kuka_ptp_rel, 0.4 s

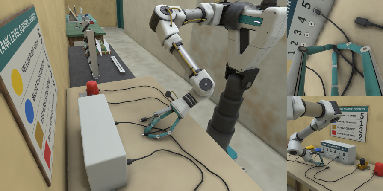R joints 92 -3 -123 102 -149 84 126, 568 97 14, 82 -1 -57, -57 1 -82, 16, tips 0 -14 199, 13 6 199, -13 6 199. Torso joints 382. Base. Camera 793 578 535, -32 -78 -53, -93 36 3

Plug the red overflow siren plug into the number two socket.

PTP_REL {A1 -0.53, A2 0.00, A3 -0.23, A4 -0.53, A5 -0.40, A6 -0.30, A7 -0.05}
GRIP(0.0)
SET_thumb({thumb_x 0.0, thumb_y 9.4, thumb_z -2.8})
SET_index({index_x -9.9, index_y -6.0, index_z -3.2})
SET_middle({middle_x 11.0, middle_y -6.4, middle_z -4.0})
